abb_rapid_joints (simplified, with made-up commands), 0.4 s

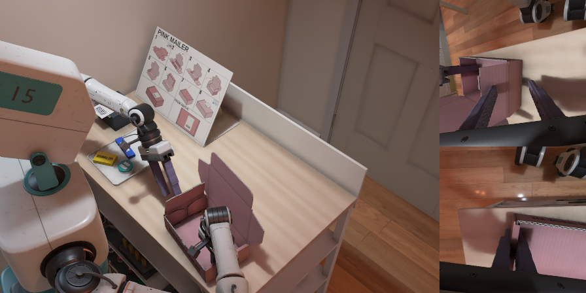R joints 78 41 -95 109 -103 81 -115, 413 -158 20, 0 0 -100, -8 100 0, 9. L joints 82 62 -93 120 -79 52 -115, 395 109 106, 4 -59 -81, -23 78 -58, 66. Torso joints 357. Base. Camera 62 -797 1274, 34 61 -71, 87 -49 0
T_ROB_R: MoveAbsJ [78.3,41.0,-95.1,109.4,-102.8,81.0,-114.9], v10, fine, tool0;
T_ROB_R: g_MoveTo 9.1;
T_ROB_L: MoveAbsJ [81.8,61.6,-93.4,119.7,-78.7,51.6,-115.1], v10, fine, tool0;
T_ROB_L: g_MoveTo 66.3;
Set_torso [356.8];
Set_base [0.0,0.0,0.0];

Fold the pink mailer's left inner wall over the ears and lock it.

T_ROB_R: MoveAbsJ [78.4,40.9,-95.0,109.4,-102.7,81.1,-114.6], v10, fine, tool0;
T_ROB_R: g_MoveTo 6.9;
T_ROB_L: MoveAbsJ [85.6,50.4,-96.1,117.4,-86.7,57.1,-108.7], v150, fine, tool0;
T_ROB_L: g_MoveTo 66.4;
